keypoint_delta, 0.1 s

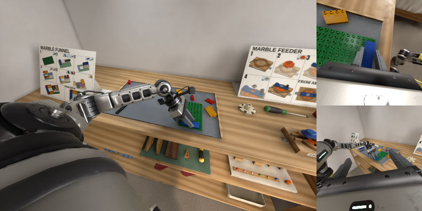R 380 104 15, -60 10 79, 80 -1 60, 110. L 149 401 361, 63 75 -18, -27 0 -96, 31. Base. Head 43 40. Camera 1238, 0 64 76, 100 0 0

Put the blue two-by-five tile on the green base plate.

R501500500 L502503502503500510497500490 B500500500 E499500
